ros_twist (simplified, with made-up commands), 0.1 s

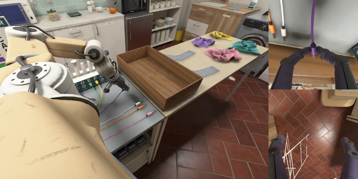R 365 -367 252, 0 0 -100, 0 100 0, 126, tips 0 -74 146, 0 74 147. L 318 536 89, 43 15 -89, -33 94 0, 7, tips 0 12 146, 0 -11 146. Base. Head 55 44. Camera 65 68 589, 41 59 -70, 82 -57 0

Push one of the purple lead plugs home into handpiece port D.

right_twist: {linear: {x: 0.000, y: 0.000, z: 0.000}, angular: {x: 0.00, y: 0.00, z: 0.00}}
right_gripper: {position: 0.126}
right_thumb: {thumb_x: 0.000, thumb_y: 0.000, thumb_z: 0.000}
right_index: {index_x: 0.000, index_y: 0.000, index_z: 0.000}
left_twist: {linear: {x: -0.112, y: 0.053, z: 0.071}, angular: {x: -0.02, y: -0.03, z: 0.67}}
left_gripper: {position: 0.000}
left_thumb: {thumb_x: 0.000, thumb_y: -0.011, thumb_z: 0.000}
left_index: {index_x: 0.000, index_y: 0.022, index_z: -0.010}
cmd_vel: {linear: {x: 0.000, y: 0.000}, angular: {z: 0.00}}
head: {pan: 0.00, tilt: 0.00}
